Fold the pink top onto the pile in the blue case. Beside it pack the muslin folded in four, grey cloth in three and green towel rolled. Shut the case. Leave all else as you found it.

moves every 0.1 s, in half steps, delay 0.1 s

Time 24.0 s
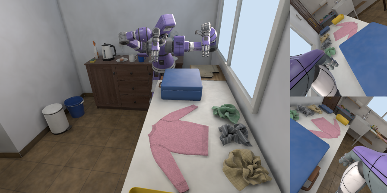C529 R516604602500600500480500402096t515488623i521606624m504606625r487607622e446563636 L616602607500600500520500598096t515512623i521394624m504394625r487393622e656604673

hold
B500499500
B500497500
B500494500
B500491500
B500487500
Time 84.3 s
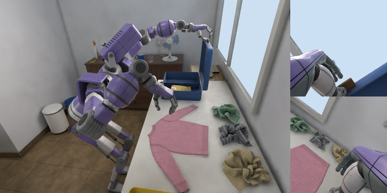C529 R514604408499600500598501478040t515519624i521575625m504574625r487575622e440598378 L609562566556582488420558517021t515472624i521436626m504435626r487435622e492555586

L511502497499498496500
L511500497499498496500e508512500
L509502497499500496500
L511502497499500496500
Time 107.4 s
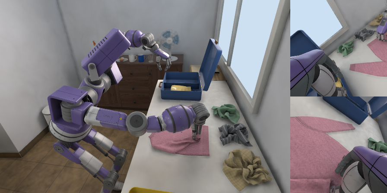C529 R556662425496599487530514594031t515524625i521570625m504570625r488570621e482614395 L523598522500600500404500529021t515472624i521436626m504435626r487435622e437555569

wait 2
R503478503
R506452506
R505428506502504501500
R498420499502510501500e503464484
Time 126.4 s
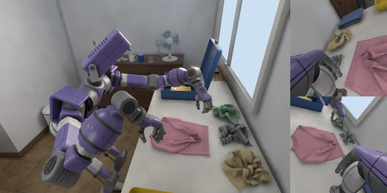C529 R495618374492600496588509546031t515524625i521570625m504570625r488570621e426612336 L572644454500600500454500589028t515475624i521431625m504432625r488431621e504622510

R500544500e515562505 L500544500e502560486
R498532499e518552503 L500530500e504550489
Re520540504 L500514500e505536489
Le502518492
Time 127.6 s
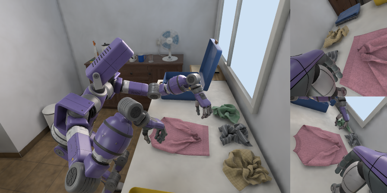C529 R499626385493600496585508552023t515531624i521568625m504569625r488568621e436625339 L572650454501600500456500590021t515472624i521435625m504436625r488434621e505633507

R528506586503484499500t500495501i500499500e561502532 L503502497501506498500t501492498i500505499m500502499
R527508588503484499500i500499500 L501504496501508498500t500499500i500502500m500501500
R527510588503484497500 L502502494499508497500t500496499i500503499m500502499
R525512587503482497500 L502504494499506497500t501488497i500507498m500504499
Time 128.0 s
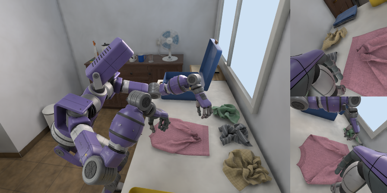C529 R505627406494600497578506562026t515527624i521567625m504568625r488568621e453625348 L573651453503600500461501592014t516468624i521439625m504438625r488437621e505632506

R526514586501482496500 L504502495501506498500t499500500i500500501m500500501
R525514587501480498500 L504504495501508498500t500496499i500502500m500501500
R526516586503480499500 L504506495499508497500t499508502i500495501m500498501
R525520587503480497500 L502506492499508496500
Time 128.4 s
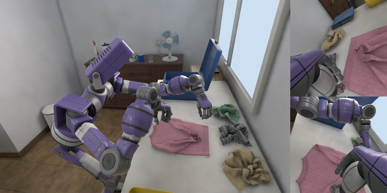C529 R510630424496600497568505573026t515526625i521567625m504568625r488568621e465627359 L574652452504600499466502594008t516463623i521441625m504440625r488437621e505631505

R522524582503480497500 L502506492499508496500
R522526584503480497500 L502506492501508496500t500502501m500499500
R522528584503478497500 L502508492501508498500
R521532582503478497500 L502508492499508497500
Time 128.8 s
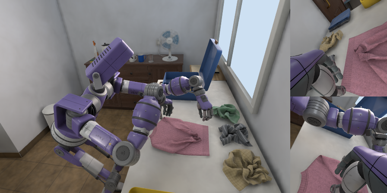C529 R515636442498600499557502582026t515526625i521567625m504568625r488568621e473630370 L574653450507600499472503596016t515469624i521437625m504438625r488437621e505631503

R519536579503476497500 L503510490499510496500
R519546575503478497500 L503516490499512496500
R516556568503478499500 L503520490499512496500
R514568557500482500500 L500526492501512496500
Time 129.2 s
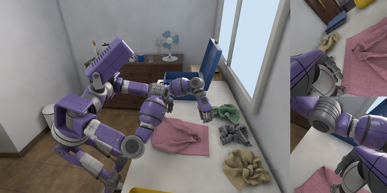C529 R519643456500600500544500590026t515526625i521567625m504568625r488568621e477633379 L575656448509600498479504598016t515469625i521437625m504438625r488437621e505631502

R510574547500482500500 L500530492501512496500
R508566534501486498500 L502528494501508498500
R505550525501490498500 L502522494501506498500
R502528513
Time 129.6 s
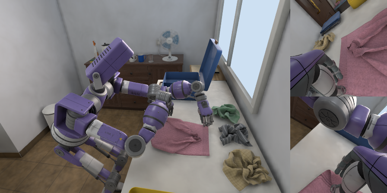C529 R521658465500600500533500595026t515526625i521567625m504568625r488568621e477640387 L576662447511599498486504599016t515469625i521437625m504438625r488437621e505632500

hold
hold
hold
R504508501 L499506502498500499500
R506516502502500501500 L501510503
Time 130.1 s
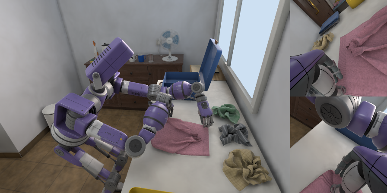C529 R521660466500600500532500595026t515526625i521567625m504568625r488568621e477641387 L575662446512599498487504599016t515469625i521437625m504438625r488437621e505633500

R507522504 L501514504
R506520502 L501512504
R504514501500498500500
hold
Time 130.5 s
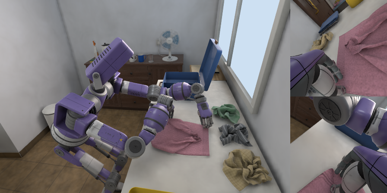C529 R522664467500600500532500595026t515526625i521567625m504567625r488568621e476643388 L575665447512599497487504599016t515469625i521437625m504438625r488437621e505634501

Rm500500501
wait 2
R500502500 L500504500
R500504500 L500506500
L502506501500502500500
R502504501m500501500 L502508501
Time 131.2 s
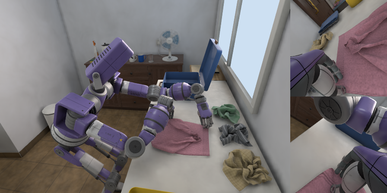C529 R522664467500600501531499595026t515526625i521567625m504567625r488568621e476643388 L575665447512599497487504599016t515468624i521437625m504438625r488437621e504634501

L501508498500500500500i500501500
R500504500 Lt500501500
Rm500502501
L502508501
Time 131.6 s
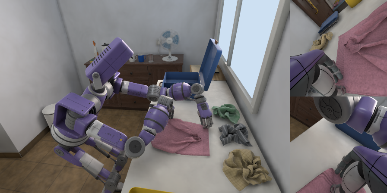C529 R522664467500600501531499595026t515526625i521567625m504566625r488568621e476644388 L576665447513599497487505599016t515469624i521438625m504438625r488437621e505634501

hold
hold
Li500500501
Rt500505500i500495500m500497501r500496500 Lt500497500i500504500m500504500r500504500
R501504496t500506500m500496501 L501506498t500496500i500505500m500505500
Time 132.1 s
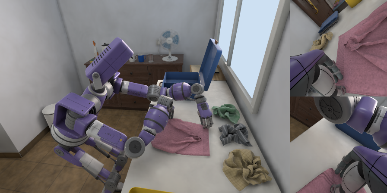C529 R522664467500600501531499595024t515527625i521566626m504566625r488567621e476644388 L576665447512599497487505599014t515468624i521439626m504439625r488438621e505634501

R500506494t500506500i500494500m500495500r500496500 L501508496t500496500i500506500m500505500r500504500
R498504493t500505500i500494500m500495500r500496500 L500506494t500496500i500505500m500505500r500504500
R498504493t500505500i500494500m500495500r500496500 L500506494t500496500i500506500m500505500r500504500
R498506493t500505500i500494500m500495500r500496500 L502508494t500496500i500506500m500505500r500504500
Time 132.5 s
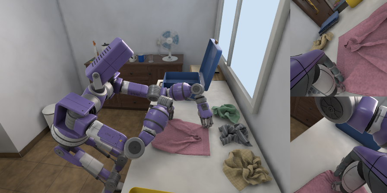C529 R522664466500600501531499595010t515534625i521559626m504559625r488561621e476644387 L576665446513599497487505599002t515463624i521446626m504445625r488443621e505633500

R498506493t500505500i500494500m500495500r500495500 L501508496t500496500i500506499m500505500r500504500
R498506493t500505499i500493499m500496500 Lt500495500i500506499m500505500r500504500
R500506492t500506499i500493499m500496500r500495500 Lt500493500m500505500r500505500
R499506491i500494499m500496501r500495500 Lt501493498m500502499r500506500
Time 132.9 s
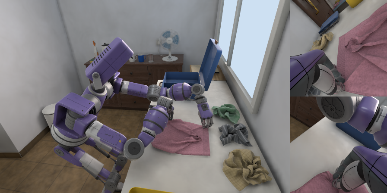C529 R522664464500600501531499595000t516538625i521553626m504554625r488556622e475644386 L576665445513599497487505599000t515462626i521449626m504451626r488449621e505633499

Rt499506499i500494498m500496500r500495500 L500508500t502478491i498514494m500506496
R499508496t500502499i500497499m500495500r500495500 Lt504465483i497521490m501510494
Rt500507498i499495498m500499499r500494500 Lt506460479i497525487m501511494
Rt502521492i498488495m500496497r500496500 Lt506464480m501509495
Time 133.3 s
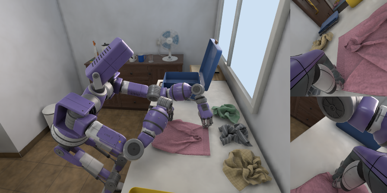C529 R521665464500600501531499595000t515537625i521550626m504550625r488549622e475644385 L576665445513599497487505599000t514456624i521451625m505453625r488453621e505633499

Rt504533484i498481491m501493495 Lt506467481i497522488
Rt505539480i498477489m501490495 Li496522489
hold
Rt506532482m500492496
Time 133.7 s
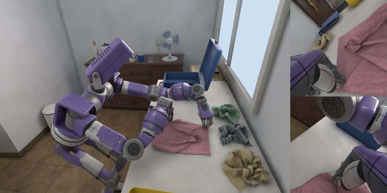C529 R521665464500600501531499595000t513546623i521549625m504548624r488547622e475644385 L576665445513599497487505599000t514455623i522452625m505453625r488453621e505633499

Rt506531483 Lt506468482
R499496497502500501500i498478489 L499500497502500501500
R497480491504502499500 L498488493504502499500
R494468486509502497500t507530483m502492496 L496478486507504498500
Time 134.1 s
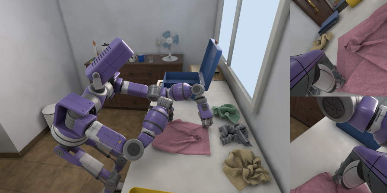C529 R521663463500600502532498595000t512547622i521548625m502548624r488547622e475644384 L576664445513599498488503599000t513455623i522452625m504453625r488453621e505632499

R493462481512500495500 L493472481508504496500t505474487i497517492m500508496
R492466479511500497500 L494474479506504495500t504481491i498513494m500506497
R493468477511500497500 L494480479505504497500t505477489i497515492m501507496
R492474472511500497500 L493484477505504497500t506473487i498518491m502508496
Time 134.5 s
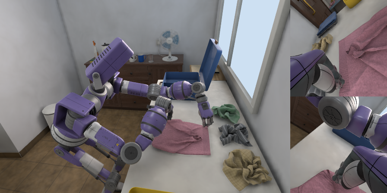C529 R520656459503599510532489594000t512547622i521548625m502548624r488547622e472644379 L575659441515599502491499600000t512456623i519451625m503453625r488453621e505629496

R490482472511500497500 L493486475506504495500t503500500i502500500m501498500r500496500
R490488472512500495500t503503500i500498499m502501501r500504500 L493492475506504495500t503500501i499499500
R490496472512500495500 L493496475506504495500t503499500i499501500
R493498477t503504499i499496498m502500500 L494500479505502497500t503485494i498510496m501504498
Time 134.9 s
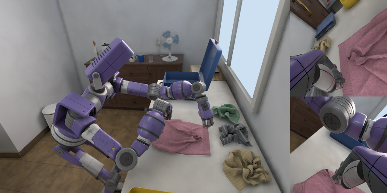C529 R518653453506598519532480593000t514545624i522551626m504549625r488550622e467647373 L573657436518598506494495600000t514456624i522448626m504450625r488449621e505627492

R497500489503500499500t502506497m500499499 Lt502490496i499508497m501503498
Rt501505497i499494498 Lt502497498i499504498m500501499
Rt501502498i500496499m499500500 Lt501502500i500501499m500499500
Rt501500499i500497499m500501500 Lt501500499i500502499
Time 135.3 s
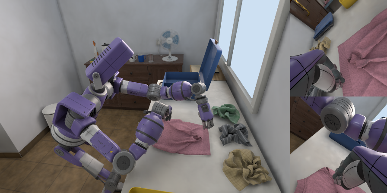C529 R517653452507598520531479593000t514545623i521552626m503549624r488551622e466647372 L573657435519598507494494600000t514455623i521449626m504450625r488449621e505627491

Rm500501501 Lm500501500
Rt501500500i500498500 Lm500501500
R504500508497500501500t500494501i501505501m499507502r499506501 L500500506499500502500t500505501i501496501m500494501r500494501
R510502514495500503500t500482502i502515502m499514502r500511500 L498500512497498503500t500517502i502485502m499488501r499485501
R513502519493498502500t500475501i501524501m500526502r500521500 L499502516494496505500t500524501i500480501m499479501r500481501
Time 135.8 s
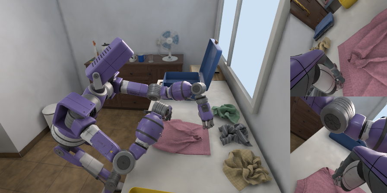C529 R518653453506598519532480593000t514540623i522552626m503554626r487554622e468647373 L573657435518598507494494600000t514459623i522446626m504447626r487446622e505627492

R514504521492498504500t500480500i500522500m501519500r501515500 L498504518494496506500i499482499m500486499r500488499
R514506521491498503500i499513497m501511498r500510500 L500504519494496506500t501510499m501489499r500491499
R514508521491500503500i499505498r500506499 L500506519494496506500t501503500i499496499
R513510519491500503500t501499500 L499506516496498507500
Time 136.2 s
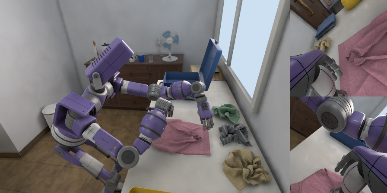C529 R521654457504599513531487594043t514518624i522575626m503575626r488572622e472644379 L573658439514599503491499600038t514480624i522426626m504428625r487428622e505630495

R511510518491498503500i499500500 L500506513496498507500
R510510516491498501500t501501500m501500500r500501500 L501508511494496506500i499501500
R508512515491498501500 L503510511494496506500
R504518514493500502500 L503512511496496505500i500501500
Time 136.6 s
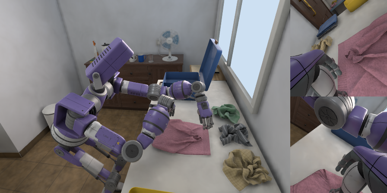C529 R523656460502600506530493595043t515518624i521576626m504576625r487576621e475642383 L572659442509600499489502599039t515480624i521426626m504426625r487426622e505630497

R502522513 L501514509
R501526509 L500516506
R502526507 L501516504
R503522505 L501514503
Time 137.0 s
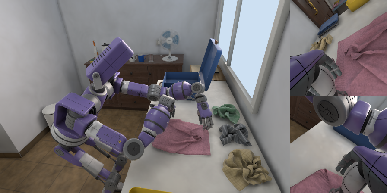C529 R523660462501600504530496595043t515518624i521576626m504576625r487576621e475643385 L573662443507600498487503599039t515480624i521427626m504426625r487426622e505632498

R501518504 L499512502
L500506500
hold
R500500500
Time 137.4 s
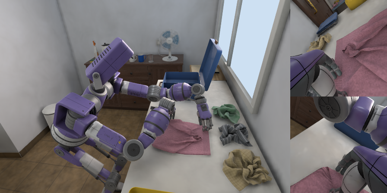C529 R524664463501600504530496595043t515518624i521576626m504576625r487576621e475645385 L573664444507600498487503599039t515480624i521427626m504426625r487426622e505633498

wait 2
R500504500 L500504500
R500506500 L500506500
R500508500 L500508500
R500508500 L500508500
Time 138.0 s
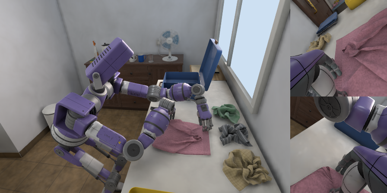C529 R524665463501600504530496595043t515518624i521576626m504576625r487576621e474645385 L573665444507600498487503599039t515480624i521427626m504426625r487426622e505633498

R500510500 L502510501t501499500
Rt501501501 L502510501
hold
hold
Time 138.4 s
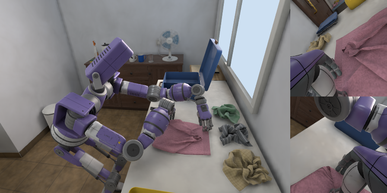C529 R524665463501600504530496595043t514518624i521576626m504576625r487576621e474645385 L573665444508600498487503599038t515480624i521427626m504426625r487426622e505633498

R502508501497500501500
R502508501493500502500 L500510500502500501500
R501508503492500504500 L500510500504500501500i499500500
R502508501
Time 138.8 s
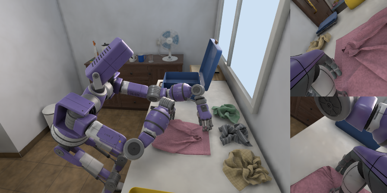C529 R524665463500600500530500595042t515518625i521576626m504575625r487576621e476644387 L573665444508600499487502599038t515480624i521427625m504426625r487426622e505633498

Lt501499501
L502510501i500499500
hold
hold
